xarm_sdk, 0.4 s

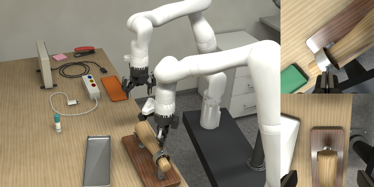R 466 -165 1072, 0 0 -100, -98 -19 0, 85. L 417 85 1011, 1 1 -100, -45 -89 -1, 2. Camera 686 1100 1886, -15 -83 -53, -99 17 1
right.set_servo_cartesian([465.5, -165.3, 1071.6, 179.9, -0.3, -79.2])
right.set_gripper_position(850)
left.set_servo_cartesian([416.9, 84.5, 1010.7, -179.5, -0.3, -27.1])
left.set_gripper_position(17)

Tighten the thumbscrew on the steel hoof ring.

right.set_servo_cartesian([465.7, -165.3, 1071.5, 179.8, -0.3, -79.1])
left.set_servo_cartesian([417.0, 84.5, 1009.7, -179.9, 0.1, -54.4])
left.set_gripper_position(0)
